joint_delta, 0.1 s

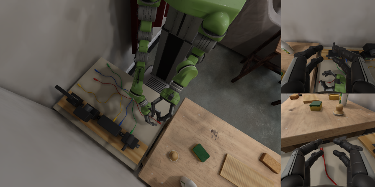R joints -26 10 36 62 68 -79 60, 568 219 67, 23 84 -49, 96 -26 1, 27, tips 18 -21 147, 18 22 147, -18 21 147, -18 -21 147. L joints 0 -11 85 80 39 -116 129, 604 199 348, 87 0 -50, 0 -100 0, 26, tips 18 21 146, 18 -21 147, -18 -21 147, -18 21 147. Torso joints 626. Base. Camera 774 184 1007, -31 -17 -93, -56 83 4

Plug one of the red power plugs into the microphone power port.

R508557469439598430428499m500500500r500499500 L500500500500500500500501t500500500i500500500m500500500r500500500 B500500500
